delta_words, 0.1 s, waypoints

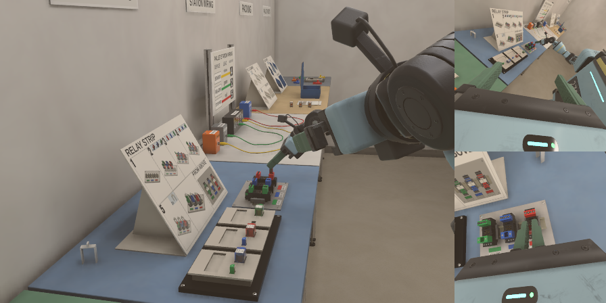R 136 455 1402, -67 72 16, 23 0 97, 8. L 138 117 506, -11 34 94, 93 -29 21, 110. Base. Camera 542, -1 28 96, 100 3 0

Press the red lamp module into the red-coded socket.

R down 4 tipaway 0 close 7 L left 1 away 1 tipaway 0 B500501500
